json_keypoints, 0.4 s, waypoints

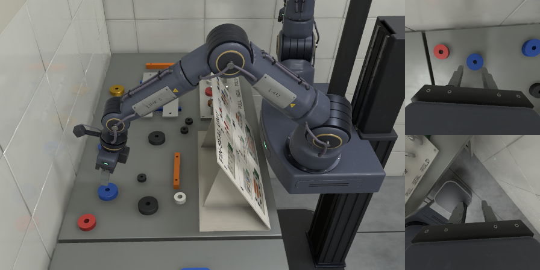R 29 -441 1043, 0 -1 -100, -65 -76 0, 43. L 644 202 954, 25 -4 -97, -16 -99 0, 43. Base. Camera 405 976 1759, -2 -76 -65, -100 3 0
{"right": {"points": [29.2, -440.5, 1162.8, 49.7, -417.0, 1042.7, 9.0, -465.2, 1042.9]}, "left": {"points": [613.4, 207.1, 1069.7, 639.0, 170.9, 953.8, 648.8, 233.1, 953.6]}, "base": [0.0, 0.0, 0.000]}

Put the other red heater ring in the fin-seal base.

{"right": {"points": [29.3, -440.1, 1162.9, 49.7, -416.8, 1042.8, 9.0, -464.9, 1043.0]}, "left": {"points": [651.0, 299.1, 1034.1, 691.8, 267.3, 921.3, 692.0, 330.4, 921.2]}, "base": [0.0, -0.1, 0.000]}
